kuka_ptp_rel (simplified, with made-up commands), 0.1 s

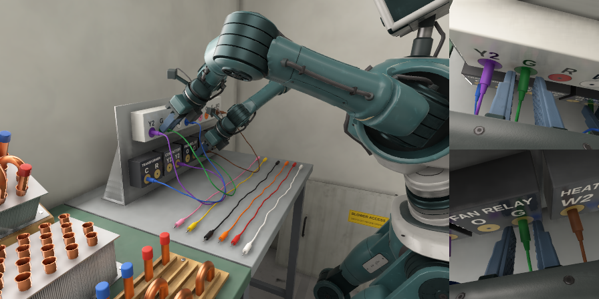R joints 100 9 -120 81 -126 55 -87, 631 -20 935, 70 1 -71, 1 -100 -1, 22. L joints 115 34 -116 95 -114 57 -108, 629 156 1066, 70 0 -71, -1 -100 -1, 22. Torso joints 392. Base. Camera 118 815 1253, 42 -86 -30, -89 -45 2

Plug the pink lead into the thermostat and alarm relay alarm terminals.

R: PTP_REL {A1 1.15, A2 0.43, A3 0.50, A4 2.04, A5 0.78, A6 1.82, A7 1.00}
L: PTP_REL {A1 0.48, A2 -0.17, A3 0.12, A4 0.55, A5 0.33, A6 1.32, A7 1.03}
